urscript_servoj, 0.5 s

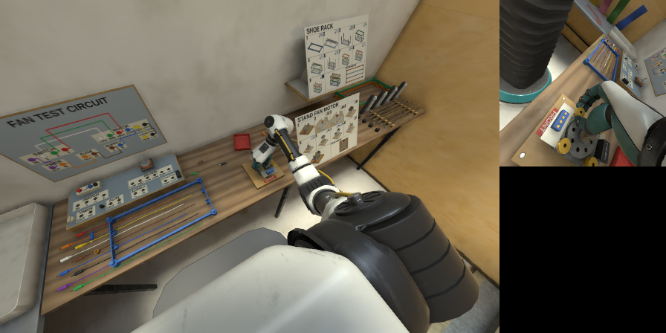R joints 21 26 80 63 -107 -91, 424 -309 895, 0 0 -100, -11 99 0, 14, tips 15 32 124, 24 62 125, 6 61 125, -10 43 57, -22 42 52. Torso joints 459. Base. Head -29 55. Camera 54 -37 1553, 50 -28 -82, -49 -87 0
servoj([0.3726, 0.4520, 1.4045, 1.0971, -1.8645, -1.5824])
rq_move(218)
set_thumb([0.015, 0.032, 0.124])
set_index([0.024, 0.062, 0.125])
set_middle([0.006, 0.061, 0.125])
set_ring([-0.010, 0.043, 0.057])
set_little([-0.022, 0.042, 0.052])
set_torso([0.459])
set_base([0.000, 0.000, 0.0000])
set_head([-0.5074, 0.9578])

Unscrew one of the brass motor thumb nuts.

servoj([0.2719, 0.5131, 1.5256, 1.1557, -1.6997, -1.3619])
rq_move(205)
set_thumb([0.015, 0.029, 0.123])
set_index([0.024, 0.065, 0.125])
set_middle([0.006, 0.064, 0.125])
set_ring([-0.010, 0.043, 0.056])
set_base([0.000, 0.000, -0.0004])
